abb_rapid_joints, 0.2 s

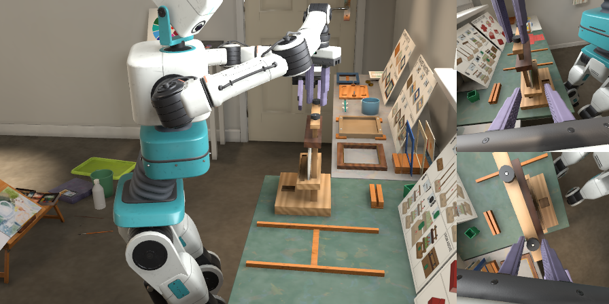R joints 107 -2 -87 63 -75 100 -160, 481 51 300, 0 0 -100, -72 69 0, 35. L joints 77 50 -75 65 140 -92 90, 496 196 237, -24 -83 -50, -96 27 0, 50. Torso joints 344. Base. Camera 62 -1485 796, 8 92 -38, 99 -11 -4
T_ROB_R: MoveAbsJ [107.4,-1.8,-87.0,62.6,-75.2,99.9,-160.0], vmax, fine, tool0;
T_ROB_R: g_MoveTo 35.4;
T_ROB_L: MoveAbsJ [76.8,49.6,-74.7,65.0,140.2,-92.0,89.9], vmax, fine, tool0;
T_ROB_L: g_MoveTo 50.1;
Set_torso [344.4];
Set_base [0.0,0.0,0.0];

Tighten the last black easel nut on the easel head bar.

T_ROB_R: MoveAbsJ [107.4,-1.9,-86.9,62.6,-75.4,100.0,-161.7], vmax, fine, tool0;
